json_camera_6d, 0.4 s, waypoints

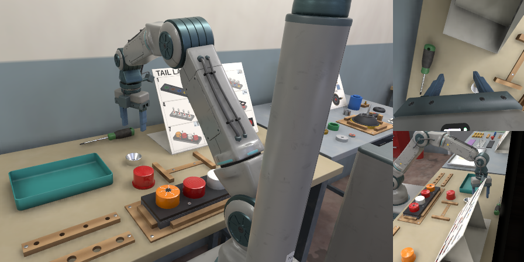R -213 -22 1029, -2 90 44, 86 24 -45, 70. Base. Camera 1351, 6 -92 -40
{"arm": {"position": [-0.213, -0.022, 1.029], "rotation": [0.509, -0.372, 0.776, 0.860, 0.242, -0.449], "gripper": 0.070}, "base": [0.000, 0.000, 0.000]}

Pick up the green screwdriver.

{"arm": {"position": [-0.256, -0.042, 1.107], "rotation": [0.821, -0.268, 0.503, 0.570, 0.361, -0.738], "gripper": 0.070}, "base": [0.000, 0.000, 0.000]}
